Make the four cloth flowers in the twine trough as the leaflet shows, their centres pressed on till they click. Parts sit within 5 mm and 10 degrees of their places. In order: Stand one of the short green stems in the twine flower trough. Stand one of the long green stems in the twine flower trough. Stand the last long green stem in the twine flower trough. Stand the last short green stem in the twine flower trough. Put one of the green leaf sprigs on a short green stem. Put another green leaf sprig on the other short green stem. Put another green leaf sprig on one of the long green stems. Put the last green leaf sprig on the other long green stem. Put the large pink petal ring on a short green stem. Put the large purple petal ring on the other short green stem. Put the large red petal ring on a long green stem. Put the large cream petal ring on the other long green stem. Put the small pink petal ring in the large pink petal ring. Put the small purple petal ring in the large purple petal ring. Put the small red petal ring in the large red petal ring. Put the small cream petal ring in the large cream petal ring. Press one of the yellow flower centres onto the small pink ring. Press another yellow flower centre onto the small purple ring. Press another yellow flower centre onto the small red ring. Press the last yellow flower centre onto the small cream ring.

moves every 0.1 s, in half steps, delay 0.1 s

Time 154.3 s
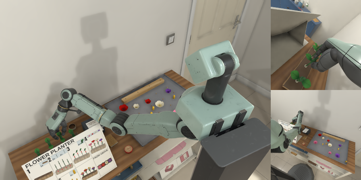C542 R387765441497600495432495427009t519536649i521576650m508553585r487548578e480726431

hold
Rm500500502r500500501
Rm500500502
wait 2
R500490500
R500478500
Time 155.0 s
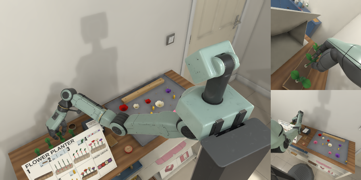C542 R387765441498600495432495427010t519536649i521577650m508553589r487549580e480726431

R501460498
R504446500
R514446508501504498500
R525460513501508498500
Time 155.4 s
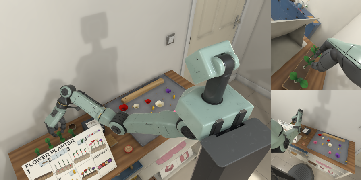C542 R387757441497600495432495427010t519536649i521577650m508553589r487549580e479724431

R526476514500508500500
R521488511500506500500
R511496506
hold
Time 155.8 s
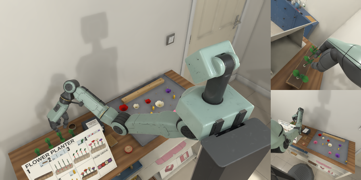C542 R392750444497600496428495431010t519536649i521577650m508553589r487549580e482727432

hold
hold
hold
Rt500495501i500507501m499500505
Rt500480503i501520503m499503523
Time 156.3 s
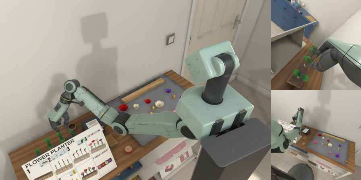C542 R392751444497600496428495431010t519536649i521577650m508553589r487549580e482727432

Rt500464502i504531502m498527549
Rt500460498i508537498m499563552
Rt500471496i507528496m501560533
Ri506516496m502538510
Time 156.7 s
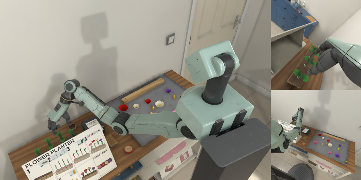C542 R392751444497600496428496431090t519496650i527616652m506596648r487549580e482727432

Rm502519500
hold
Ri500501500
hold
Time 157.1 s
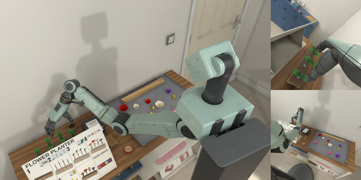C542 R392751444497600496428496431115t519487648i531625649m508624650r487549580e482727432

hold
hold
hold
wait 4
R511496504500504500500t500507501i500494501m500497500
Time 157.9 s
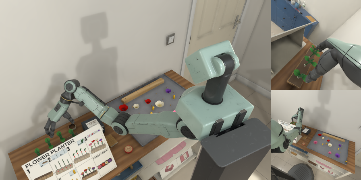C542 R392751444497600496428496431115t519487647i531626649m508626650r487549580e482727432

R526492512500508500500t500511501i500491501m500494500
R549490520500516500500t500512501i500489501m500491500
R568486526500524500500t500511500i500490500m500490500
R579490527498532499500t500505500i500490500m500489500
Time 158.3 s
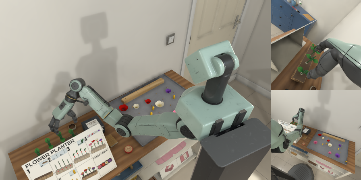C542 R400749447497600497422495438098t519500649i530614650m508618650r487549580e486732433

R580494525499538497500t500505500i500497500m500489500
R579502527499542497500t500504500i500496500m500495500
R575508530499544497500t500501500i500501500m500501500
R570514531499546497500t500504500i500498500m500499500r500500499
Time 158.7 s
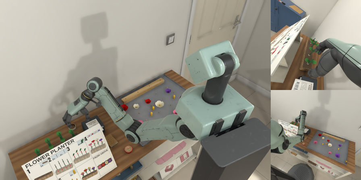C542 R417748453496600497407495463082t519506649i530607650m508607650r487549580e499745432

R561516534501548498500t500501500m500498500r500499500
R557518533501548498500t500501500i500501500m500499500r500499500
R555518532499548497500t500504500i500499500m500498500r500500498
R553520531500546496500t499500500r500501500
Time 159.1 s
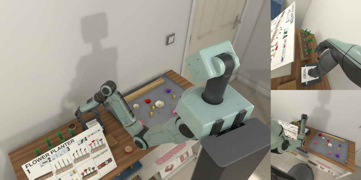C542 R431752460495600499400495499080t519508649i530607650m508607650r487548580e510755428

R552520531502546496500t500501500i501500500m500499500
R553522529501548498500t500498500i500498500m500499500
R552522526501548498500r500500501
R551522523501548498500
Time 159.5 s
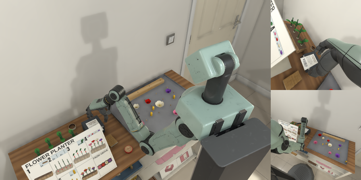C542 R444757467496600500408497539078t519508649i531605650m508605650r487549580e521763422

R550522521499548497500
R551524519499548497500
R554524518501548498500
R555526516501548498500
